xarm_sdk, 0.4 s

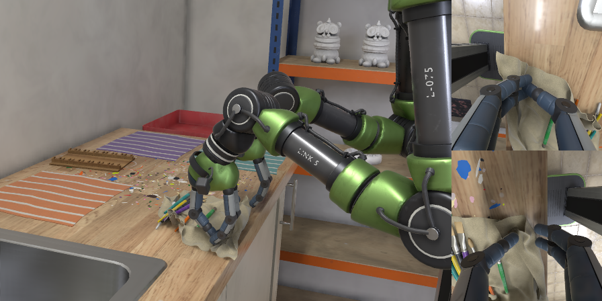R 348 -72 936, -7 0 -100, -100 -1 7, 22, tips 0 -20 145, 12 19 146, -12 19 147. L 348 128 936, -8 0 -100, 100 1 -8, 0, tips 0 2 144, 12 -1 146, -12 -2 146. Base. Camera 86 950 1330, 28 -92 -27, -95 -30 5
right.set_servo_cartesian([348.1, -72.5, 935.7, 175.7, 0.1, -89.3])
right.set_gripper_position(151)
right.move_thumb(0.0, -20.3, 145.4)
right.move_index(11.5, 19.2, 146.4)
right.move_middle(-11.5, 19.2, 146.5)
left.set_servo_cartesian([347.7, 128.3, 935.8, -175.5, -0.1, 90.4])
left.set_gripper_position(0)
left.move_thumb(0.0, 1.6, 143.8)
left.move_index(11.5, -0.8, 145.9)
left.move_middle(-11.5, -1.5, 145.9)
base.move(0.0, 0.0, 0.0)

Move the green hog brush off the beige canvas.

right.set_servo_cartesian([347.9, -72.6, 945.3, 175.7, 0.1, -89.3])
right.set_gripper_position(148)
right.move_thumb(0.0, -19.8, 145.4)
right.move_index(11.5, 20.3, 146.7)
right.move_middle(-11.5, 19.6, 146.8)
left.move_thumb(0.0, -14.4, 134.4)
left.move_index(11.5, 13.3, 138.8)
left.move_middle(-11.5, 11.7, 138.9)
